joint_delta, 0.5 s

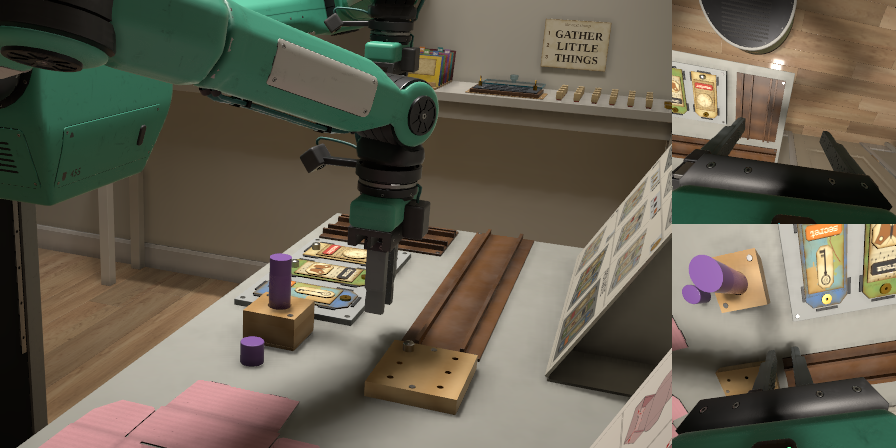R joints 107 34 -115 101 -79 72 -118, 583 -157 47, -1 0 -100, 1 100 0, 22. L joints 103 64 -88 125 102 -98 61, 452 290 166, 0 0 -100, 1 100 0, 110. Torso joints 520. Base. Camera 814 -1004 393, -31 91 -29, 94 33 5

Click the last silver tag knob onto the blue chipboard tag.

R488515491416508506403500 L500500500500500500500500 B500500500
